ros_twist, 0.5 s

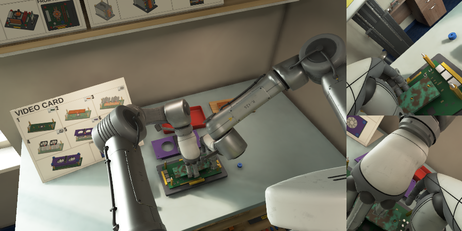R 567 -59 888, 0 0 -100, 100 0 0, 33, tips 14 17 125, 16 84 125, 7 47 80, -11 43 71. L 564 15 861, 0 -10 -100, 100 1 -1, 38, tips 14 -23 134, 26 -77 135, 7 -77 135, -11 -47 60. Base. Camera 33 223 1734, 67 -19 -72, -31 -95 -3

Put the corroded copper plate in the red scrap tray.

right_twist: {linear: {x: 0.000, y: -0.048, z: 0.097}, angular: {x: 0.00, y: 0.00, z: 0.00}}
right_gripper: {position: 0.033}
right_thumb: {thumb_x: 0.000, thumb_y: 0.000, thumb_z: 0.000}
right_index: {index_x: 0.000, index_y: 0.000, index_z: 0.000}
right_middle: {middle_x: 0.000, middle_y: 0.000, middle_z: 0.000}
right_ring: {ring_x: 0.000, ring_y: 0.000, ring_z: 0.000}
left_twist: {linear: {x: 0.000, y: 0.000, z: 0.034}, angular: {x: 0.00, y: 0.00, z: 0.00}}
left_gripper: {position: 0.023}
left_thumb: {thumb_x: -0.002, thumb_y: 0.000, thumb_z: 0.000}
left_index: {index_x: 0.000, index_y: 0.000, index_z: 0.000}
left_middle: {middle_x: 0.000, middle_y: 0.000, middle_z: 0.000}
left_ring: {ring_x: 0.000, ring_y: 0.000, ring_z: 0.000}
cmd_vel: {linear: {x: 0.000, y: 0.000}, angular: {z: 0.000}}
